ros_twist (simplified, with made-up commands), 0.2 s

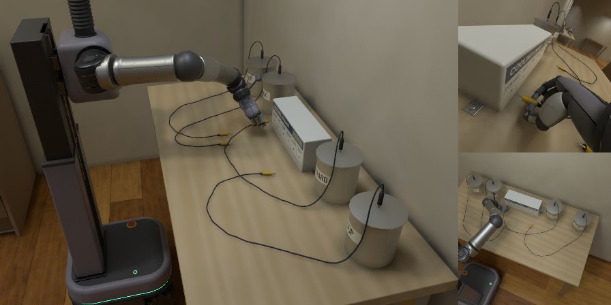R 605 -157 33, 47 -3 -88, -5 -100 0, 2, tips 14 28 90, 16 48 92, 5 37 55, -9 36 48. Base. Camera 185 -1408 795, 19 81 -56, 97 -24 -2

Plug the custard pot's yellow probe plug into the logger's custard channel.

twist: {linear: {x: 0.028, y: 0.002, z: 0.006}, angular: {x: 0.04, y: -0.02, z: -0.14}}
gripper: {position: 0.000}
thumb: {thumb_x: 0.000, thumb_y: 0.000, thumb_z: 0.000}
index: {index_x: 0.000, index_y: 0.000, index_z: 0.000}
middle: {middle_x: 0.000, middle_y: 0.000, middle_z: 0.000}
ring: {ring_x: 0.000, ring_y: 0.000, ring_z: 0.000}
cmd_vel: {linear: {x: 0.000, y: 0.000}, angular: {z: 0.00}}
